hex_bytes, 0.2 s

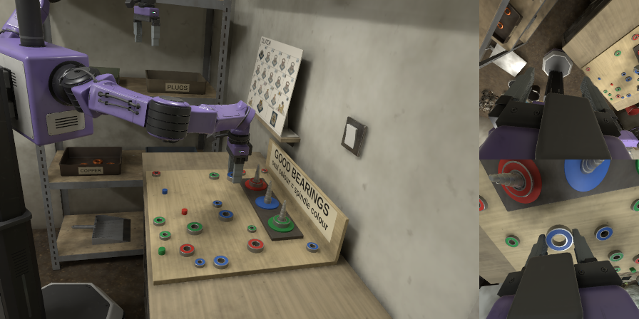R 38 520 1050, 0 100 1, 27 1 -96, 51. L -349 165 1439, 0 100 0, 78 0 -63, 94. Base. Camera 1481, 4 40 91, 99 -11 0

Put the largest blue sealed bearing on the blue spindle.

9BC9306D480080080093B800800800800800800000800800800
